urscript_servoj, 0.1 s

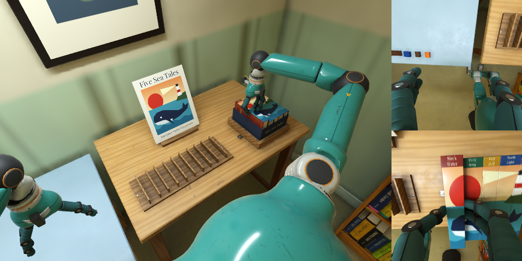R joints 136 101 -103 98 106 -88 113, 489 -433 142, 1 0 -100, -1 -100 0, 27, tips 0 -24 146, 12 20 146, -12 20 146. L joints 143 110 -82 123 -60 106 -42, 359 345 240, 0 0 -100, 0 -100 0, 126, tips 0 75 145, 12 -74 147, -12 -74 147. Torso joints 354. Base. Camera -28 170 783, 61 -37 -70, -56 -83 -5
servoj([2.3686, 1.7592, -1.7899, 1.7114, 1.8541, -1.5423, 1.9781]) # right
rq_move(200) # right
set_thumb([0.000, -0.024, 0.146]) # right
set_index([0.012, 0.020, 0.146]) # right
set_middle([-0.012, 0.020, 0.146]) # right
servoj([2.4928, 1.9123, -1.4370, 2.1540, -1.0514, 1.8559, -0.7329]) # left
rq_move(0) # left
set_thumb([0.000, 0.075, 0.145]) # left
set_index([0.012, -0.074, 0.147]) # left
set_middle([-0.012, -0.074, 0.147]) # left
set_torso([0.354])
set_base([0.000, 0.000, 0.0000])

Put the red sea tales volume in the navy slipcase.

servoj([2.3669, 1.7591, -1.7912, 1.7116, 1.8452, -1.5416, 1.9778]) # right
rq_move(231) # right
set_thumb([0.000, -0.009, 0.141]) # right
set_index([0.012, 0.011, 0.143]) # right
set_middle([-0.012, 0.012, 0.143]) # right
servoj([2.4932, 1.9101, -1.4365, 2.1538, -1.0508, 1.8564, -0.7306]) # left
set_base([0.000, 0.000, -0.0002])
